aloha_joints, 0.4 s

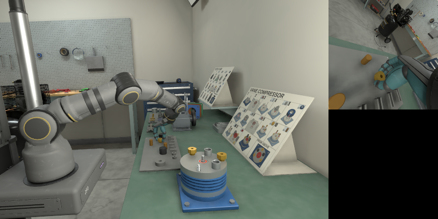R joints -12 65 44 63 -2 65 -97, 401 371 27, -1 0 -100, -70 72 1, 23, tips 13 21 104, 20 57 105, 5 56 105. Torso joints 487. Base. Camera 407 -560 368, 2 98 -20, 100 -3 -4
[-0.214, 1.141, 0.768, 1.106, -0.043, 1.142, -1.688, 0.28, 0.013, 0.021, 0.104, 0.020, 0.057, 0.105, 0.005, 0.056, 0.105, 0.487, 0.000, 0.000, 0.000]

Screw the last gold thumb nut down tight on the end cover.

[-0.214, 1.141, 0.768, 1.106, -0.042, 1.142, -1.688, 0.09, 0.013, 0.031, 0.102, 0.019, 0.052, 0.104, 0.005, 0.051, 0.103, 0.487, 0.000, 0.000, 0.000]
